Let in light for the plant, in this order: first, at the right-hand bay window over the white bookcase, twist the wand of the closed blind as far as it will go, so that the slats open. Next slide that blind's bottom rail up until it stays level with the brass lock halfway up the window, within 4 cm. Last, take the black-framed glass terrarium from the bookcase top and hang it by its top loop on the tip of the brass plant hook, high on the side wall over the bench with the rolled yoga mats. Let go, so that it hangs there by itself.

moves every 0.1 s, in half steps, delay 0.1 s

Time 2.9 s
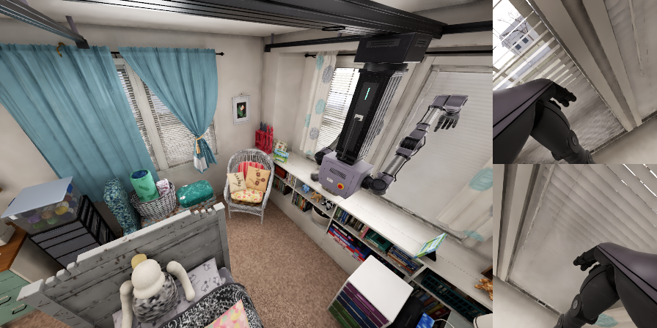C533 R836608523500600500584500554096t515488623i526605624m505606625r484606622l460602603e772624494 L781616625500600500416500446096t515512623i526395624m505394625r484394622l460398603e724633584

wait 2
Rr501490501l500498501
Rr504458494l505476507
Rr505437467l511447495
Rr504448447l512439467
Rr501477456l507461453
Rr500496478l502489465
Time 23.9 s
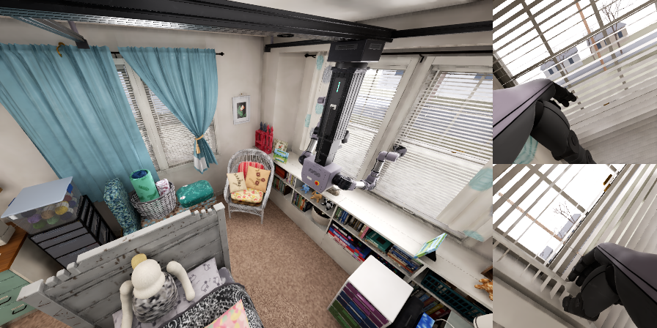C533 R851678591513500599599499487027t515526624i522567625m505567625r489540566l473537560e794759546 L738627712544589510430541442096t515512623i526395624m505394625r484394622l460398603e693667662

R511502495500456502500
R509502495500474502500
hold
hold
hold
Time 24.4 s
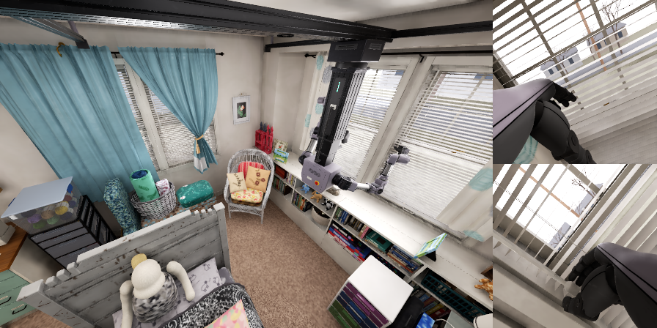C533 R851678590497500600600499503027t515526624i522567625m505567625r489540566l473537560e796756534 L738627712544589510430541442096t515512623i526395624m505394625r484394622l460398603e693667662

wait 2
Rt500502501i500497500m500497500
R500500500500504500500t500503501i500495500m500495500
R500500500500506500500t500504500
Rt500505500i500495500m500495500
R498500500500504500500t500505500i500495500m500495500
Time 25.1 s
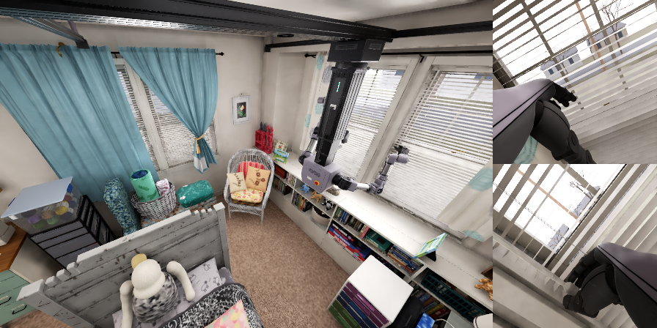C533 R851678590500500600600500500018t515530624i522563626m505563625r489540566l473537560e796756535 L738627712544589510430541442096t515512623i526395624m505394625r484394622l460398603e693667662

Rt500504500i500499500m500499500
R498500502502504500500m500501500
R498500502500506500500t501513496i499491497m500492497r500500499l500500499
R496500501500516500500t503525489i499484494m500485493r500500497l500500497
R496500501500530500500t504534483i498479491m500480490
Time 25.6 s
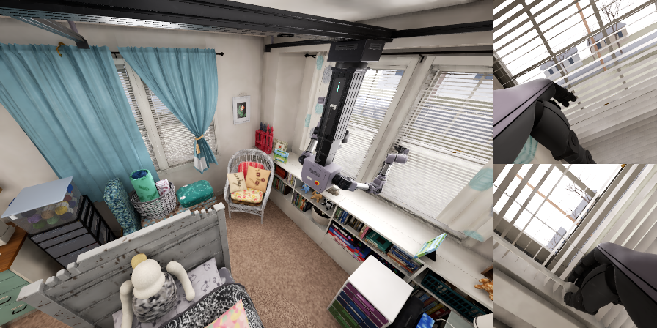C533 R851678590507500600600500493013t515534624i522561626m505561626r489540565l473537558e795757539 L738627712544589510430541442096t515512623i526395624m505394625r484394622l460398603e693667662

R492500503500542500500i498480492r500500497
R492500503500550500500r500500497l500500498
R491500505500554500500l500500498
R491500505502556500500r500500497l500500498
R491500505502556502500r500501497l500500498
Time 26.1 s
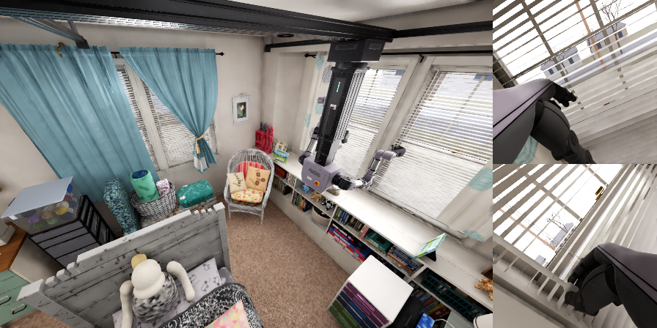C533 R851678590548499588588500452012t515534624i522560625m505560625r489540560l473537555e786759566 L738627712544589510430541442096t515512623i526395624m505394625r484394622l460398603e693667662

R493500507500556502500
R493500507498556500500r500501498l500501498
R493502507498556500500
R495502507500554500500r500501498l500501498
R497500508500556500500
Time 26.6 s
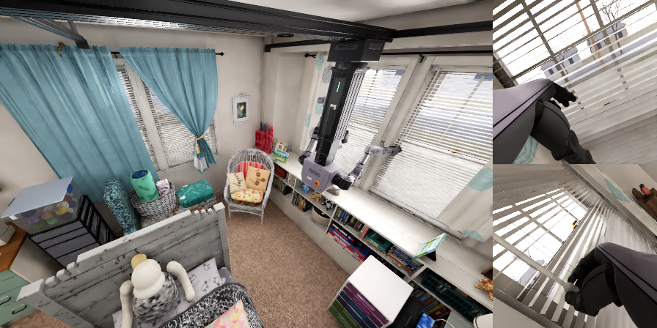C533 R850678591584500554554500416011t515535623i522561626m505561626r488542557l473538552e772756586 L738627712544589510430541442096t515512623i526395624m505394625r484394622l460398603e693667662

R497500508500556500500
R501500510500556500500t505531485i498480491r500501499l500501499
R503500508500554500500
R505500509500554498500
R507500507498546498500
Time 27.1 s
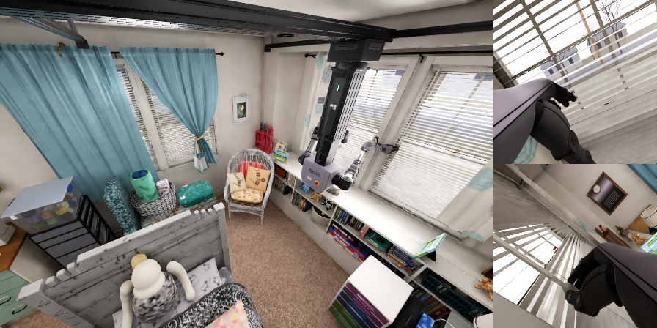C533 R849678592600500509509501400008t515537623i522560625m505559625r488543555l472539551e768750591 L738627712544589510430541442096t515512623i526395624m505394625r484394622l460398603e693667662

R509500505498536500500t504525490i499483494m500485492l500501500
R512500501500522500500t503519493i499486495m500487494r500500501
Rt502513496i499489496m500491495r500499502l500500501
R512500498t502508498i499492497m500493497r500499503l500499502
Rt501503500i500495498m500496498r500499503l500499503
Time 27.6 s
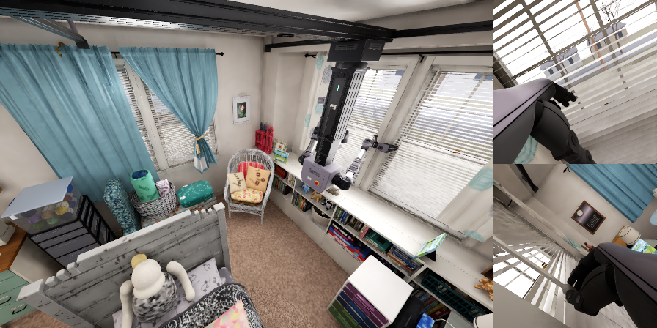C533 R848678592600500491491500400008t515536623i521559625m505559625r488542557l472540552e770745591 L738627712544589510430541442096t515512623i526395624m505394625r484394622l460398603e693667662

Rt501501500i500497499m500498499
Rt500501500i500499500m500499500r500500499l500500499
R510500497i500499500m500499500l500501498
R508500497t500501500i500501500m500500499
R504500497t500500499m500501500
R489500493i500501500
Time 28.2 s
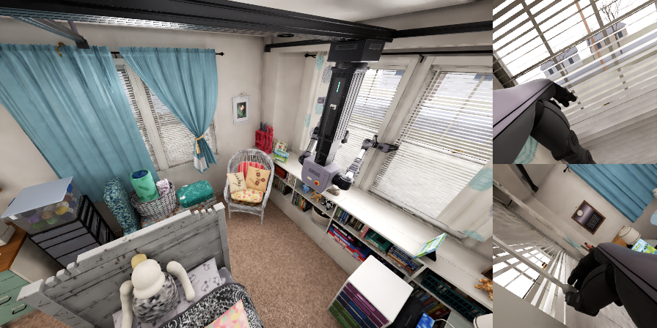C533 R848678592600500491491500400011t515534623i522561626m505560625r488542557l472540552e770745591 L738627712544589510430541442096t515512623i526395624m505394625r484394622l460398603e693667662

R473504487500500502500t500498500i500503500m500503500
R468522478499498508500t501493500i501507500m500507500r500499502l500499502
R474540467496496516500t500490501i501509500m500509500r500499505l501498505
R497564457493494525500t500492501r500499506l501498506
R518582452490492531500r500499506
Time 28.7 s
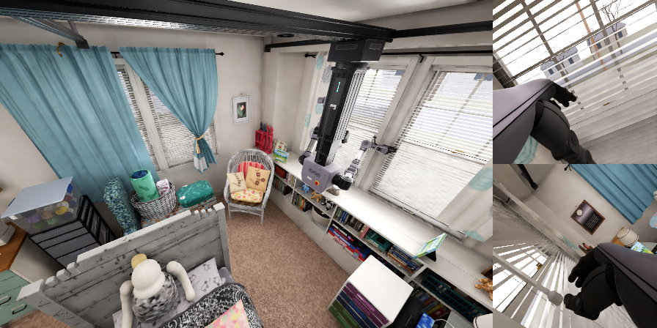C533 R842684586600507494494497400027t515527623i522568625m505568625r489541561l473538555e766754591 L738627712544589510430541442096t515512623i526395624m505394625r484394622l460398603e693667662

R528590451488490533500t500498501l500500503
R526590453488488533500l500500502
R524592453486484533500r500500501
R522590452484482532500
R518584454482482528500
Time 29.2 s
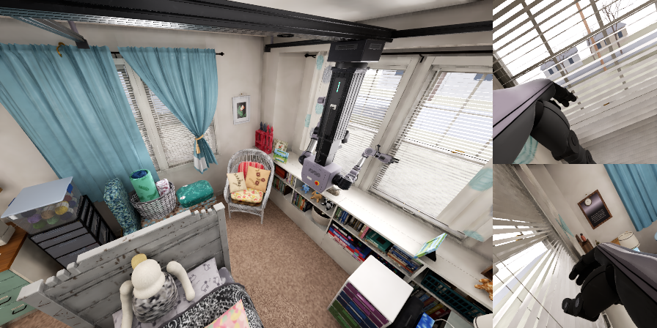C533 R849709574593536503509486401032t515523624i523570626m505570625r489540565l473538559e768770582 L738627712544589510430541442096t515512623i526395624m505394625r484394622l460398603e693667662

R516580454481480526500
R514578455477478523500
R514574455475478521500
R513566457475478519500
R513560459476476517500
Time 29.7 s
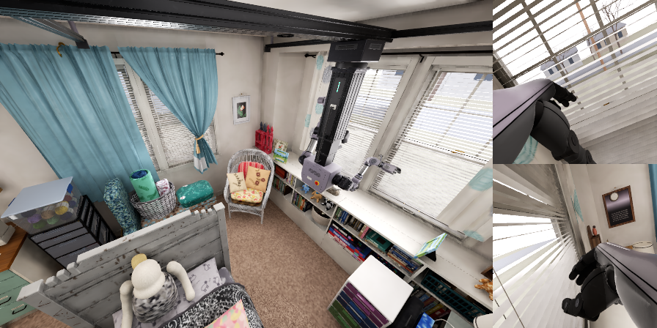C533 R852730562582556511532471410032t515523624i523570626m505570625r489540566l473538559e769784568 L738627712544589510430541442096t515512623i526395624m505394625r484394622l460398603e693667662

R513556461474476515500
R512550465472476513500
R512544467472476511500
R514540467473476509500
R514538467471476506500
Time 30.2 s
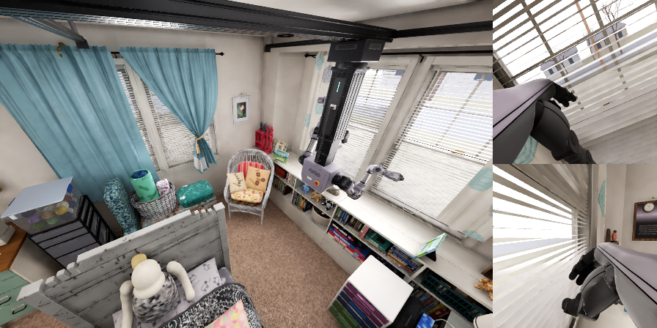C533 R856746552571569513556455431032t515523624i523570626m505570625r489540566l473538559e770795549 L738627712544589510430541442096t515512623i526395624m505394625r484394622l460398603e693667662

R516534472471474506500
R517534474473474507500
R517530476473474507500
R517532476473474507500
R517530476473474507500
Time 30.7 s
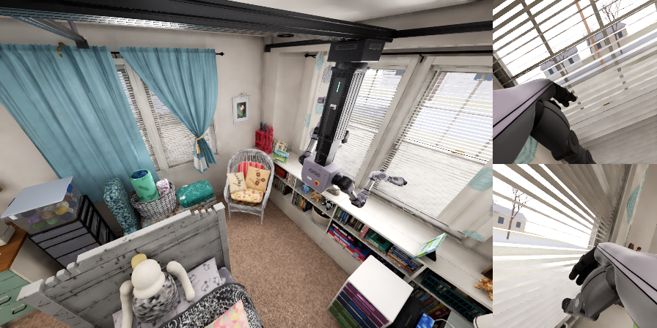C533 R860754546565576510571445457032t515523624i523570626m505570625r489540566l473538559e770798527 L738627712544589510430541442096t515512623i526395624m505394625r484394622l460398603e693667662

R519532478473474507500
R521532478475472509500
R521534478477472509500
R519534476477472509500
R519536476476472511500
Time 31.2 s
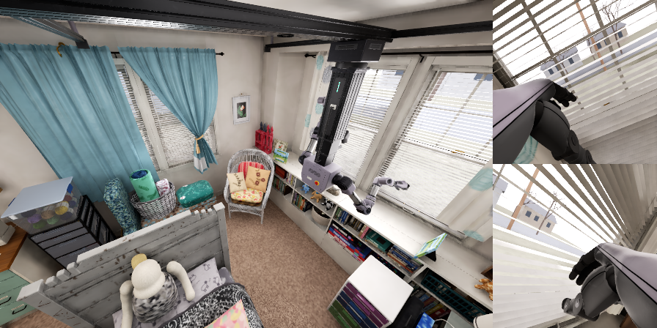C533 R864763540557582506582444489032t515523624i523570626m505570625r489540566l473538559e770795504 L738627712544589510430541442096t515512623i526395624m505394625r484394622l460398603e693667662

R519538476478470513500
R519540474480470514500
R516542472482468514500
R514540469486468516500
R514542467490468517500
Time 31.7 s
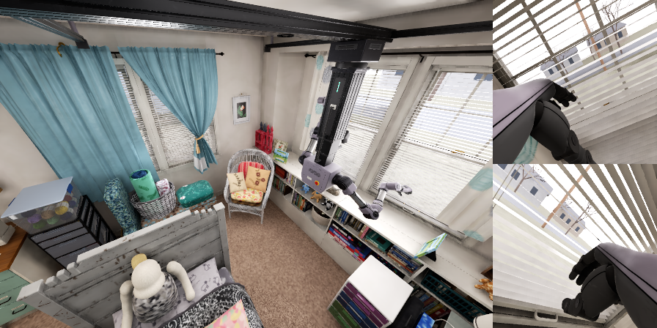C533 R869774533545589504587456523032t515523624i523570626m505570625r489540566l473538559e769784483 L738627712544589510430541442096t515512623i526395624m505394625r484394622l460398603e693667662

R514542466494466517500
R510542465496466518500
R508538465502466514500
R508538469509466511500
R507532473516466504500
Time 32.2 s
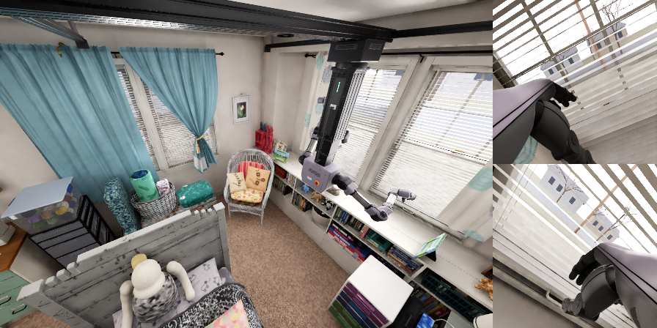C533 R871785524529595512581469550032t515523624i523570626m505570625r489540566l473538559e768768469 L738627712544589510430541442096t515512623i526395624m505394625r484394622l460398603e693667662

R506528481522468499500
R507524489525476491500
R511524493528482485500
R514526498527488479500
R516526498525494475500
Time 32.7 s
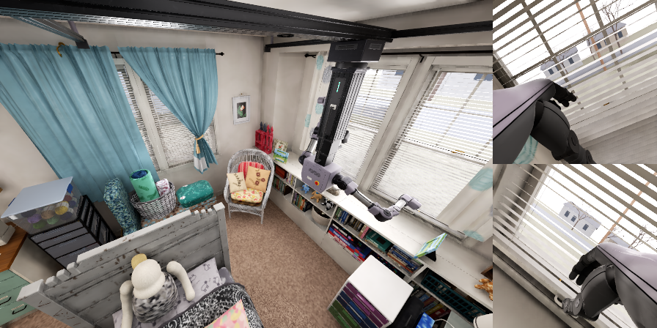C533 R873792521530588537565453560032t515524624i523570626m505570625r489540566l473538559e766763465 L738627712544589510430541442096t515512623i526395624m505394625r484394622l460398603e693667662

R518528500526500473500
R518530498522508472500
R519534496517514474500
R519542492515520478500
R517542490510522481500
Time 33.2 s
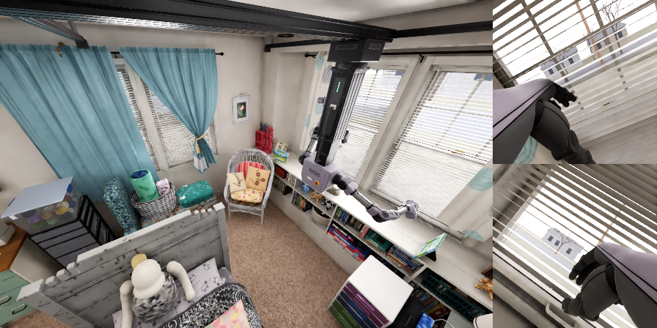C533 R879799521552569550553428545032t515524624i523570626m505570625r489540566l473538559e765770468 L738627712544589510430541442096t515512623i526395624m505394625r484394622l460398603e693667662

R516540488506522485500
R511536489501520490500
R507528491501516494500
R503516494
hold
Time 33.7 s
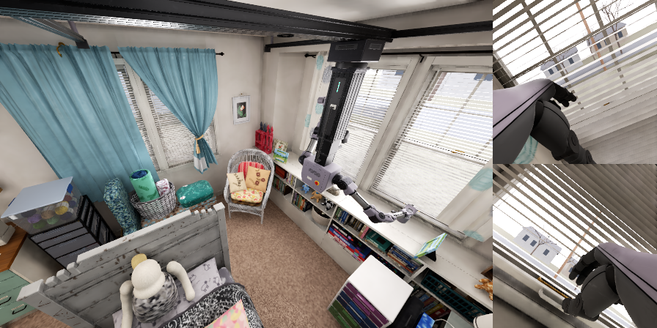C533 R883808518567562542552421533032t515524624i523570626m505570625r489540566l473538559e764775471 L738627712544589510430541442096t515512623i526395624m505394625r484394622l460398603e693667662

R502500500500500500500
hold
hold
R515518510t500502500i500498500m500499500
R532538520498502500500t500503500
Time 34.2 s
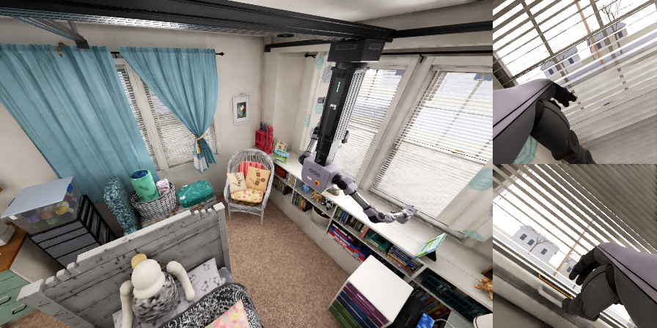C533 R884809518567562542552421533032t515524624i523570626m505570625r489540566l473538559e765777473 L738627712544589510430541442096t515512623i526395624m505394625r484394622l460398603e693667662

R540546531t501509498i500495499m500497499r500500499l500500499
R541544527t500501500i500498500m500498500r500500501l500500501
R535536523t500505499i500497499r500500499l500500499
R528526518t500497501i500501500r500500501l500500501
R515514510
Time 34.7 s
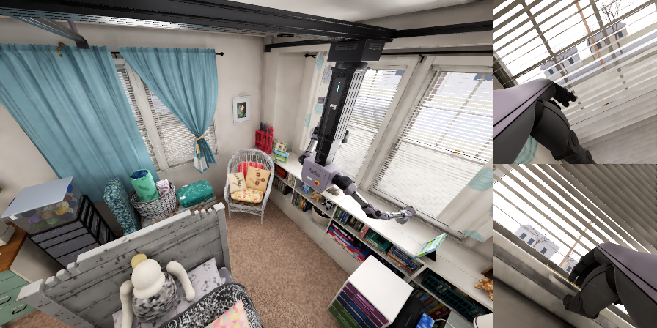C533 R893819524567562542552421533023t515529624i522566625m505567625r489540566l473538559e774783491 L738627712544589510430541442096t515512623i526395624m505394625r484394622l460398603e693667662

R506506503
hold
hold
Rt500502500m500499500
Rt500505500i500497500m500496500
Rt500505500
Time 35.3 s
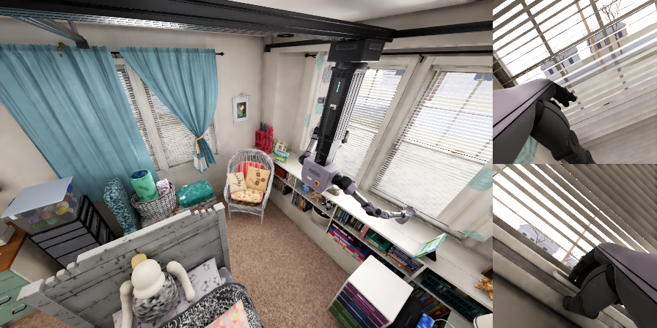C533 R895821525567562541552421533025t515528624i522567625m505567625r489540566l473538560e775783492 L738627712544589510430541442096t515512623i526395624m505394625r484394622l460398603e693667662

R500498500t500505500i500497500m500496500
Rt500505500i500497500m500496500
Ri500497500m500496500
Rt500504500i500497500m500496500
Rt500505500i500496500m500495500
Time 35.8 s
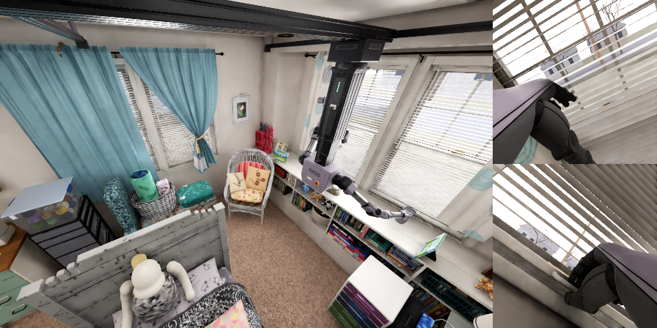C533 R895820525567562541552421533011t515535625i522562625m505560625r489540566l473538560e775783492 L738627712544589510430541442096t515512623i526395624m505394625r484394622l460398603e693667662

Rm500496500
Rt500505500i500496500m500495500
Rt499500500i500496501m500501500
Ri500496500
Rt500500499i499495500m500501499
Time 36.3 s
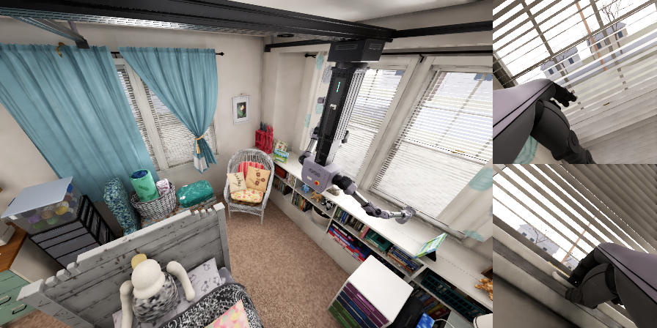C533 R895820525567562541552421533005t515538625i521557626m505558626r489540566l473538560e775783492 L738627712544589510430541442096t515512623i526395624m505394625r484394622l460398603e693667662

Rt501509497i500496498m500496498
Rt503523492i499490496m500489496r500500497l500500498
Rt504534484i499484492m500484492
Rt505536481i498481491m500483491r500500497l500500497
Rr500500497
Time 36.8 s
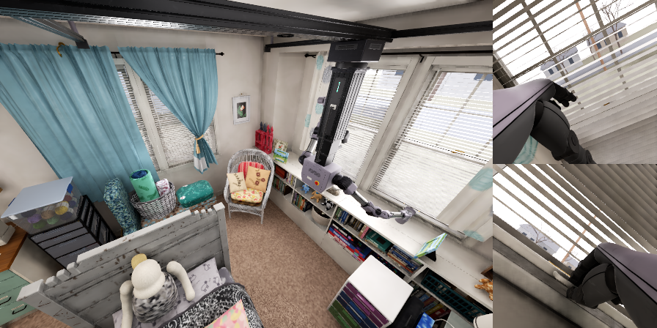C533 R895821525567562541553421533000t514542624i521555625m505556625r489540563l473538558e775783493 L738627712544589510430541442096t515512623i526395624m505394625r484394622l460398603e693667662

Rt506533482r500500497l500500498
R498496498m500484491r500500497l500500498
Rr500500497l500500498
R498496498
R498492498r500501497l500501498
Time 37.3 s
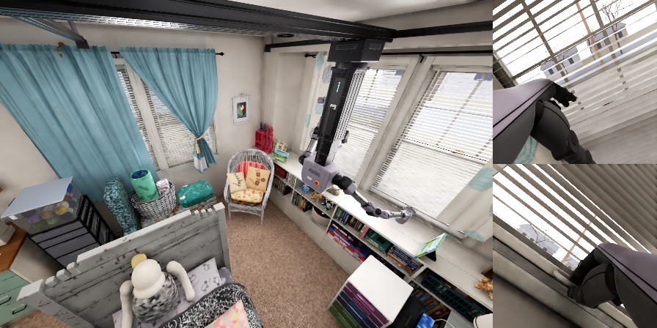C533 R895821525567562541553421533000t514543624i521555625m505555625r489540559l473538555e775783493 L738627712544589510430541442096t515512623i526395624m505394625r484394622l460398603e693667662

R498476498
R498458498
R498434498r500501499l500501498
R498416498
R498398498
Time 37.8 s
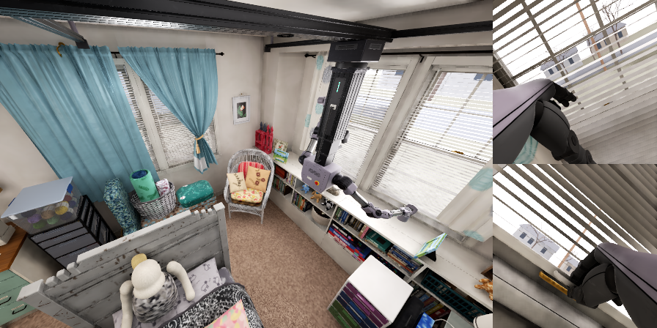C533 R895809525567562541553422533000t514543624i521555625m505555625r488542556l472539552e772782486 L738627712544589510430541442096t515512623i526395624m505394625r484394622l460398603e693667662

R498386498
R498380498
R498380500
R498378500
R498378500
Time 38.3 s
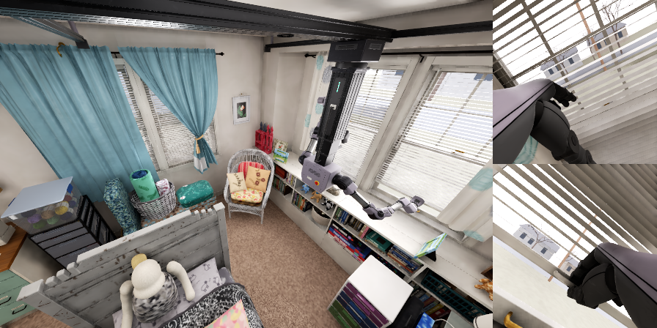C533 R895780525567562541553422533000t514543624i521555625m505555625r488542556l472540552e771778480 L738627712544589510430541442096t515512623i526395624m505394625r484394622l460398603e693667662

R498382500
R498378500t507532483m500483490r500501499l500501499
R498380500
R498376500
R498378500
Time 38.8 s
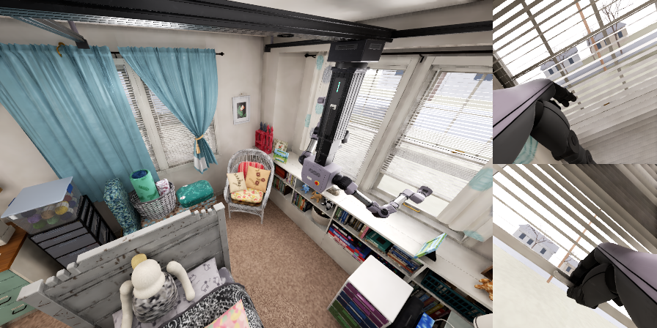C533 R895751525567562541553422533000t514542624i521555625m505555625r488543555l472540551e776769479 L738627712544589510430541442096t515512623i526395624m505394625r484394622l460398603e693667662

R496380500
R496380500
R498380500
R496378500
R496378500
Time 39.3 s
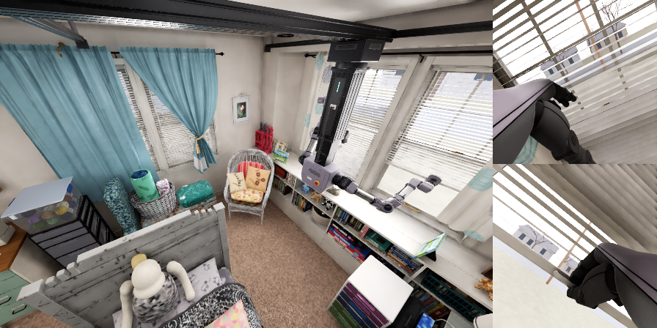C533 R895722525567562541553422533000t514542624i521554625m505555625r488543555l472540551e786760488 L738627712544589510430541442096t515512623i526395624m505394625r484394622l460398603e693667662

R496380501
R496378500
R496378500
R496376500
R496378500
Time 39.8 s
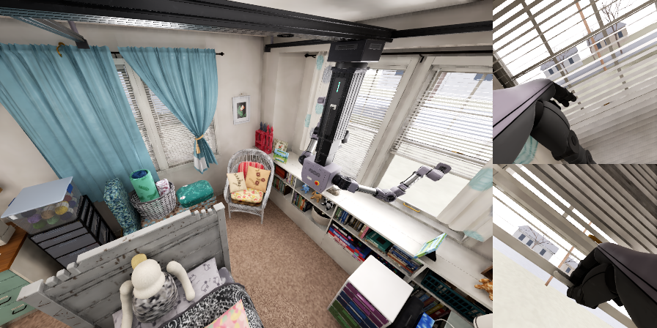C533 R895693525566562541553422533000t515542624i521554625m505555625r488543555l472540551e797741505 L738627712544589510430541442096t515512623i526395624m505394625r484394622l460398603e693667662

R496378501
R496386501
R496398501
R496414500
R496432501
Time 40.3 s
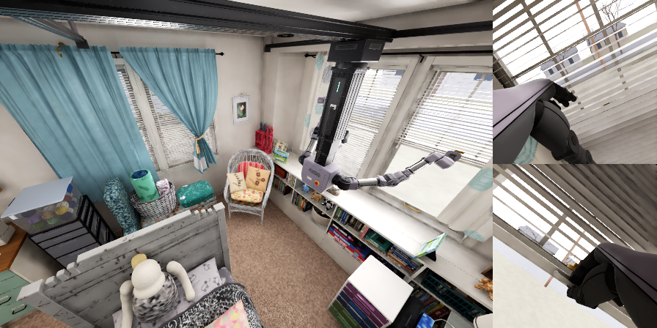C533 R895665525566562541553422533000t514543624i521554625m505554624r488543555l472540551e797711517 L738627712544589510430541442096t515512623i526395624m505394625r484394622l460398603e693667662

R496460501
R496480501
hold
hold
hold
hold
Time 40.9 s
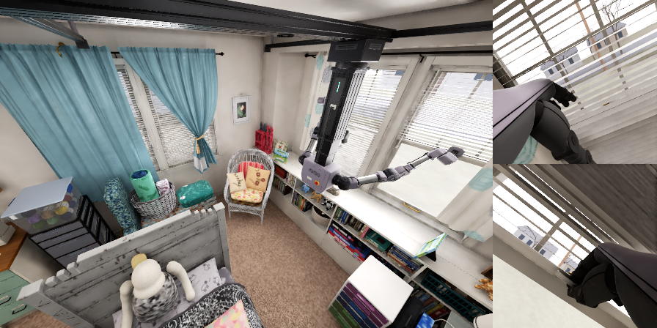C533 R895663526567562541553422533000t514544623i521554625m505554624r488543555l472540551e795705518 L738627712544589510430541442096t515512623i526395624m505394625r484394622l460398603e693667662

R494492499t505519492i499489496m500490495
Rt501503499i500498499m500498499
Rt500499500i500501500m500501500
hold
Rt500500499m500500499
Ri500500499m500500499
Rt500497500i500503500m500503499
Rt501490500i501508500m500508499r500498504l500498503
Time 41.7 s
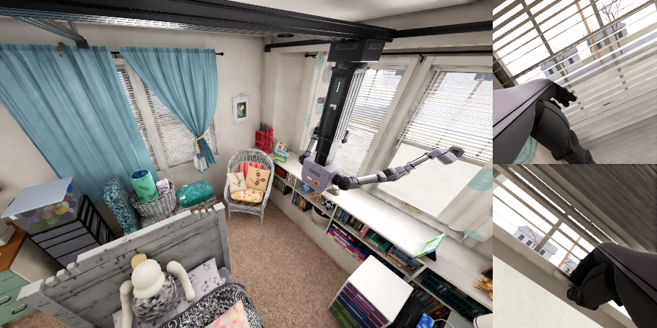C533 R895662526567562541553422533002t514540624i521557625m505557625r488543555l472540551e795705518 L738627712544589510430541442096t515512623i526395624m505394625r484394622l460398603e693667662

Rt501484500i501513500m500512499r500497506l500499504
Rt501484500i501512500m500513500r500497507l500499504
Rt500491500i501507500m500507501r500499506l500499505
Rt500497501m500502501r500500505
Ri500503501l500499504
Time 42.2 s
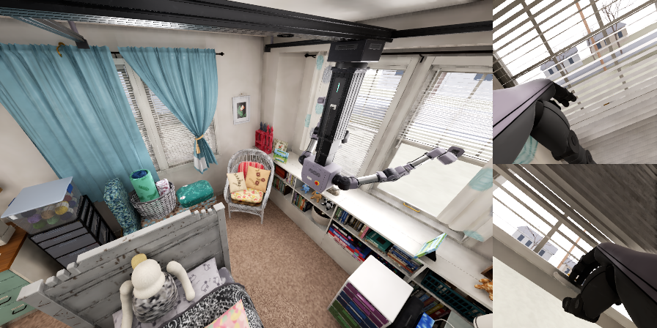C533 R894662525567562541552421533032t515523624i522568625m505571625r489540564l473538557e795705518 L738627712544589510430541442096t515512623i526395624m505394625r484394622l460398603e693667662

R500500500i500503501
R498498500i500504501
hold
R493496495i500504501
R481498488i500499500
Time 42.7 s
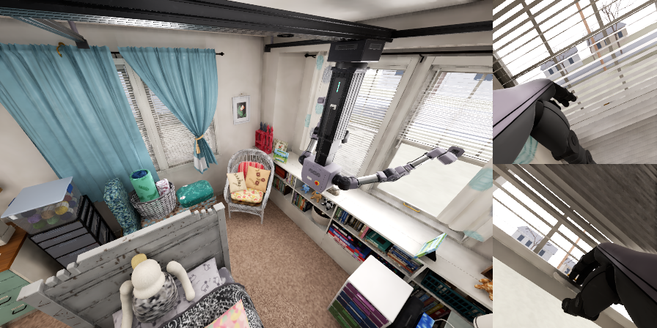C533 R894661525567562541552421533033t515524625i523572626m505571625r489540566l473538559e795705518 L738627712544589510430541442096t515512623i526395624m505394625r484394622l460398603e693667662

R466500478502500500500
R453506472504504502500
R446514477509508507500
R452530500517516512500
R461542525522522515500
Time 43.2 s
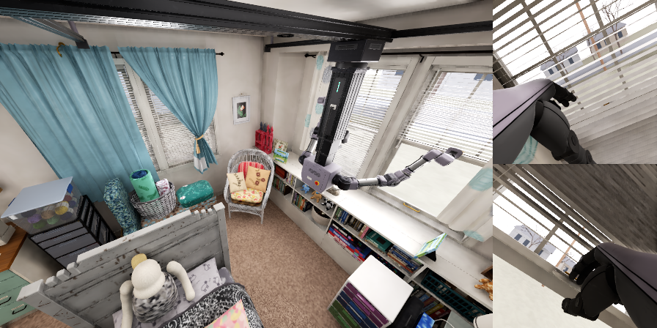C533 R883663520567562541556422526032t515524625i523571626m505571625r489540566l473538559e798722512 L738627712544589510430541442096t515512623i526395624m505394625r484394622l460398603e693667662

R464550546526522515500
R460552560529520514500
R457556571531520510500
R454556577532520506500
R454556577533520506500
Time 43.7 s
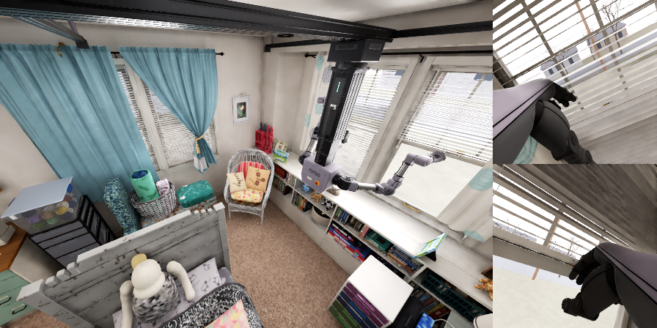C533 R872676534569558542566425495032t515524625i523571626m505571625r489540566l473538559e798747516 L738627712544589510430541442096t515512623i526395624m505394625r484394622l460398603e693667662

R459556571534518504500
R464556566534518504500
R468558563533518506500
R473558555533518506500
R475564553533518506500
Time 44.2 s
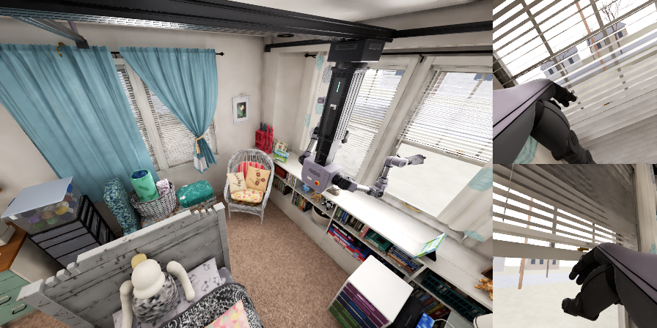C533 R862690552575548547565435462032t515524625i523571626m505571625r489540566l473538559e793766535 L738627712544589510430541442096t515512623i526395624m505394625r484394622l460398603e693667662

R478572550533518506500
R480578548533518508500
R478586544533516506500
R475594539534516504500
R472602531534514502500
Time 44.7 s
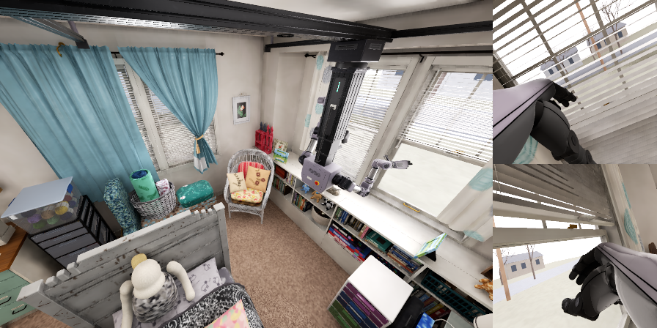C533 R856710564580536547560455434032t515524625i523571626m505571625r489540566l473538559e777784554 L738627712544589510430541442096t515512623i526395624m505394625r484394622l460398603e693667662

R471604525536512500500
R468604516536508498500
R461606509537506497500
R456602501537504495500
R452596494537502495500
